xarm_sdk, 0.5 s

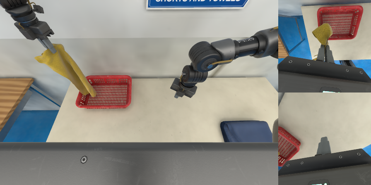R 427 -218 1073, 9 1 -100, -49 -87 -6, 0. L 557 415 1283, 0 0 -100, -25 -97 0, 4. Base. Head 0 58. Camera 119 0 1600, 53 0 -85, 0 -100 0
right.set_servo_cartesian([426.7, -218.1, 1072.8, -176.7, -4.0, -29.7])
right.set_gripper_position(0)
left.set_servo_cartesian([556.7, 415.3, 1282.7, -179.9, -0.2, -14.6])
left.set_gripper_position(32)
base.move(0.0, 0.0, 0.0)
head.move(0.0, 58.0)

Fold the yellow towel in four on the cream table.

right.set_servo_cartesian([426.7, -218.0, 1072.7, -176.8, -4.1, -29.7])
left.set_servo_cartesian([537.1, 478.3, 1340.1, -180.1, -0.3, -22.7])
left.set_gripper_position(0)
base.move(-0.1, 0.0, 0.0)
